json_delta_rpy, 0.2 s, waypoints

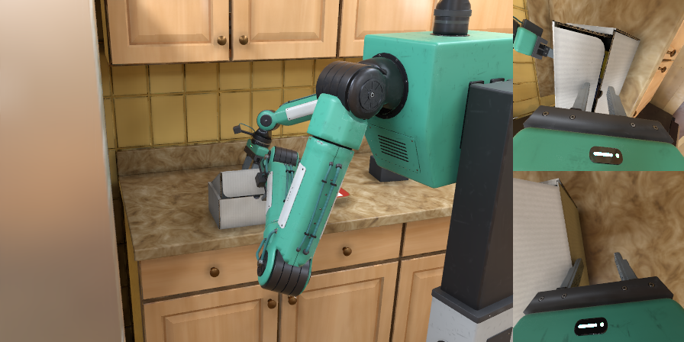R 724 120 89, 9 37 -93, 98 -21 1, 60. L 523 175 117, 70 -16 -70, -68 14 -72, 34. Base. Camera -718 946 710, 81 -48 -34, -51 -86 1

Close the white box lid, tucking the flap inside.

{"right": {"position": {"x": -0.5, "y": -3.5, "z": 34.1}, "rotation": {"roll": -2.2, "pitch": 2.2, "yaw": -0.4}}, "left": {"position": {"x": 2.5, "y": -1.3, "z": -0.6}, "rotation": {"roll": 0.0, "pitch": 0.0, "yaw": 0.1}}}
